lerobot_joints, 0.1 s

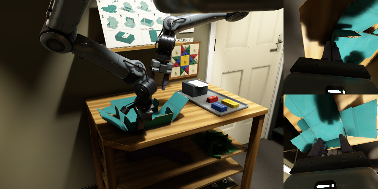R joints 62 28 -90 94 -64 -21 -17, 429 -54 967, 3 23 -97, -27 -94 -23, 55. L joints 53 23 -115 96 -38 -56 57, 332 79 837, 34 0 -94, 94 -1 34, 7. Torso joints 774. Base. Camera -427 384 1308, 86 -36 -37, -40 -92 -3
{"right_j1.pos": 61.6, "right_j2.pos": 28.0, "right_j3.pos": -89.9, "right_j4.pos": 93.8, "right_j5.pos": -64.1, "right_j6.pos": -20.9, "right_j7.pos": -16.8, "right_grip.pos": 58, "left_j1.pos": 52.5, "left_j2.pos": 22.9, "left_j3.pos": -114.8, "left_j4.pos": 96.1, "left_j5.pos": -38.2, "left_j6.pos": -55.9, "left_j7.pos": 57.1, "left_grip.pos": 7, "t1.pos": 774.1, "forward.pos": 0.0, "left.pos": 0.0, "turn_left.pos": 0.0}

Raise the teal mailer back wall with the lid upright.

{"right_j1.pos": 61.2, "right_j2.pos": 25.8, "right_j3.pos": -88.5, "right_j4.pos": 88.9, "right_j5.pos": -66.8, "right_j6.pos": -22.7, "right_j7.pos": -0.6, "right_grip.pos": 58, "left_j1.pos": 52.6, "left_j2.pos": 23.0, "left_j3.pos": -114.8, "left_j4.pos": 96.0, "left_j5.pos": -38.3, "left_j6.pos": -55.4, "left_j7.pos": 57.0, "left_grip.pos": 0, "t1.pos": 774.3, "forward.pos": 0.0, "left.pos": 0.2, "turn_left.pos": 0.0}
